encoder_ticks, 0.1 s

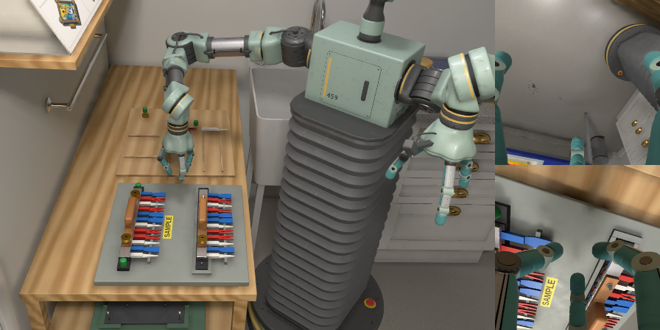R joints 70 67 -85 112 -131 96 80, 419 -368 902, 0 0 -100, -44 90 0, 38, tips 0 -27 147, 23 13 146, -23 13 147. L joints 131 46 -114 75 -112 131 -112, 511 366 1260, 0 0 -100, 0 -100 0, 142, tips 0 82 147, 71 -41 147, -71 -41 147. Torso joints 422. Base. Camera 1352 494 1818, -69 -45 -57, -59 81 7
2850,2810,1077,3318,552,3142,2959,38,0,-27,147,23,13,146,-23,13,147,3542,2569,750,2898,768,3537,779,142,0,82,147,71,-41,147,-71,-41,147,422,0,0,2048

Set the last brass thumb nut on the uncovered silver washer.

2827,2933,1060,3334,592,3067,2737,38,0,-27,147,24,13,146,-23,13,147,3542,2569,750,2897,768,3537,778,142,0,82,147,71,-41,147,-71,-41,147,422,0,0,2048
